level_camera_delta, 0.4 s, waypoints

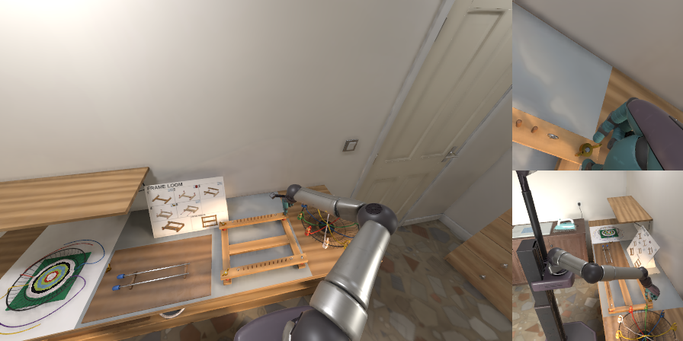R 168 794 655, 1 98 -18, -1 18 98, 13, tips 16 27 124, 15 67 125, 7 43 74, -10 41 66, -21 39 60. Base. Camera 888, 0 60 80, 100 0 0

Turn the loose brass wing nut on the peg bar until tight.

R502514500501590500499t500500500i500500501m500500500r500500500l499500500 B500501500
